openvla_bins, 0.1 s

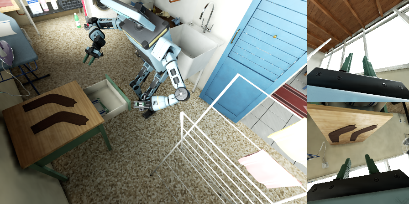R -528 -314 1201, -43 89 -16, 90 40 -18, 43. L -87 13 964, -7 -5 -100, -100 -1 7, 31. Base. Camera 1806, 10 -58 -81

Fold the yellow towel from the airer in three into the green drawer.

128 128 128 128 128 128 100 128 128 128 128 128 128 72 128 128 129
